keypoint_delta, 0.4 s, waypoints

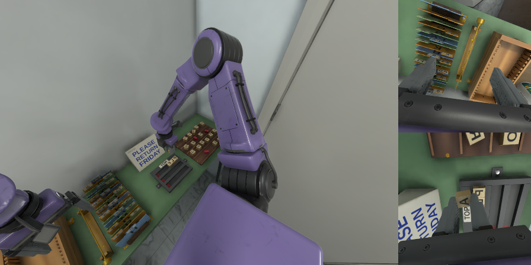R -153 568 418, 0 100 1, 85 1 -53, 23. L -344 420 66, 0 100 0, -53 0 -85, 94. Base. Head -58 46. Camera 632, 0 72 70, 100 0 0

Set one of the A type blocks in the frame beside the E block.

R477510429512501498490501502 L500500499500500500500500500 B500500500
